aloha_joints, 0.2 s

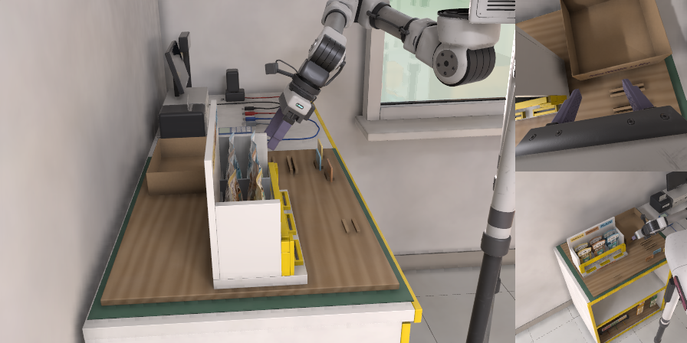R joints 40 107 -89 138 -113 72 84, 635 206 114, 52 20 -83, 38 -93 1, 75. Torso joints 627. Base. Camera 260 1298 527, 32 -86 -40, -94 -34 -3
[0.695, 1.863, -1.561, 2.409, -1.966, 1.263, 1.461, 0.68, 0.627, 0.000, 0.000, 0.000]

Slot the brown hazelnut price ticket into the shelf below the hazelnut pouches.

[0.696, 1.863, -1.559, 2.411, -1.966, 1.263, 1.463, 0.68, 0.627, -0.044, -0.015, 0.000]
